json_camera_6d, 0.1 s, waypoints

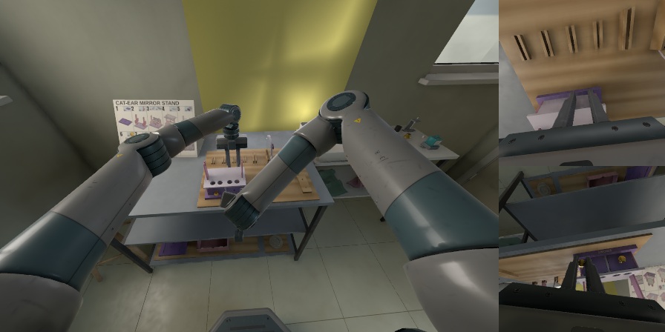R -31 125 666, -5 5 100, -97 -26 -4, 17. L -72 18 783, 2 86 50, 100 -5 5, 30. Base. Head -3 42. Camera 591, 0 -74 -67
{"right": {"position": [-0.031, 0.125, 0.666], "rotation": [-0.253, 0.966, -0.061, -0.966, -0.256, -0.038], "gripper": 0.017}, "left": {"position": [-0.072, 0.018, 0.783], "rotation": [-0.072, -0.500, 0.863, 0.997, -0.052, 0.052], "gripper": 0.030}, "base": [0.000, 0.000, 0.000], "head": [-0.053, 0.733]}

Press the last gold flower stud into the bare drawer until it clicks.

{"right": {"position": [-0.061, 0.127, 0.670], "rotation": [0.037, 0.998, -0.047, -0.998, 0.034, -0.052], "gripper": 0.000}, "left": {"position": [-0.071, 0.018, 0.783], "rotation": [-0.080, -0.511, 0.856, 0.997, -0.059, 0.058], "gripper": 0.030}, "base": [0.000, 0.000, 0.000], "head": [-0.051, 0.734]}
